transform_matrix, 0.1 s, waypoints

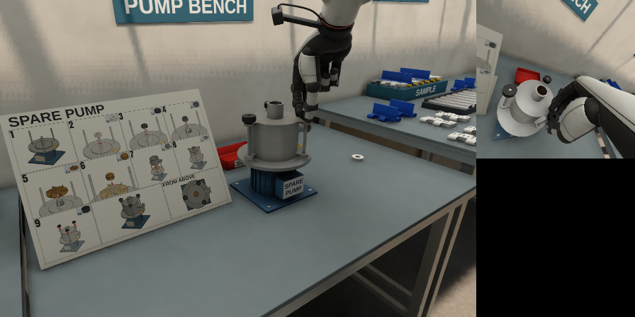R 564 73 229, -1 -1 -100, 68 -73 0, 22, tips 22 45 176, 34 88 178, 9 89 178, -14 57 90, -30 56 80. Base. Camera 215 708 426, 61 -68 -41, -75 -66 -1
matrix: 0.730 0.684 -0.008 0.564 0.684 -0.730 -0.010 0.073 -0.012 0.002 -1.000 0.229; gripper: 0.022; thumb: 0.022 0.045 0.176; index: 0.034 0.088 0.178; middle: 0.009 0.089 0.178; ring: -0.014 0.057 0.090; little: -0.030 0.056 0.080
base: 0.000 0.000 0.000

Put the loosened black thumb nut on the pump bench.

matrix: 0.422 0.906 -0.004 0.563 0.906 -0.422 -0.011 0.073 -0.012 0.001 -1.000 0.236; gripper: 0.008; thumb: 0.023 0.060 0.172; index: 0.032 0.081 0.176; middle: 0.009 0.081 0.175; ring: -0.014 0.058 0.083; little: -0.030 0.058 0.075
